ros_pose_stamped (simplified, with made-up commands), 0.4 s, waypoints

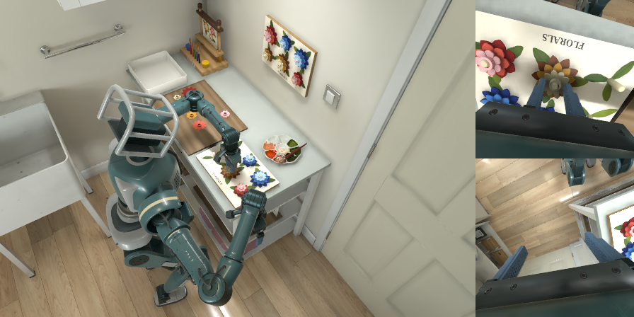R 330 -338 182, 0 1 -100, -1 100 1, 110. L 402 45 60, 0 -1 -100, -17 99 -1, 34. Base. Camera 35 -843 1335, 26 57 -78, 92 -39 2
right_pose: {position: {x: 0.3305, y: -0.3375, z: 0.1825}, orientation: {x: 0.005, y: -1.000, z: -0.003, w: 0.002}}
right_gripper: {position: 0.1100}
left_pose: {position: {x: 0.4017, y: 0.0449, z: 0.0604}, orientation: {x: 0.085, y: -0.996, z: 0.004, w: 0.002}}
left_gripper: {position: 0.0339}
base: {forward: 0.0000, left: 0.0000, turn_left: 0.000}

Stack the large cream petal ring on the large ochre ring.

left_pose: {position: {x: 0.4019, y: 0.0460, z: 0.0758}, orientation: {x: 0.085, y: -0.996, z: 0.004, w: 0.003}}
base: {forward: 0.0002, left: 0.0000, turn_left: 0.000}
